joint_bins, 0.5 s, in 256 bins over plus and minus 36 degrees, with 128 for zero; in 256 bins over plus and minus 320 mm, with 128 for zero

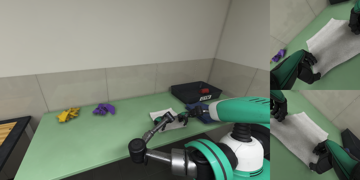R joints 88 45 -78 120 45 -82 69, 531 -81 26, 1 0 -100, 100 8 2, 34, tips 15 22 124, 21 71 126, 4 72 125, -13 72 121, -27 74 109. L joints 87 52 -76 121 46 -78 65, 542 124 28, 3 0 -100, -100 6 -3, 35, tips 15 -22 124, 21 -72 125, 4 -72 125, -13 -71 121, -27 -74 109. Torso joints 144. Base. Camera -138 605 774, 84 -30 -45, -34 -94 1

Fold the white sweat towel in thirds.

124 128 125 126 123 132 129 92 128 128 128 128 128 128 128 128 128 128 128 128 128 128 128 123 128 126 126 123 132 129 93 128 128 128 128 128 128 128 128 128 128 128 128 128 128 128 128 128 128 128
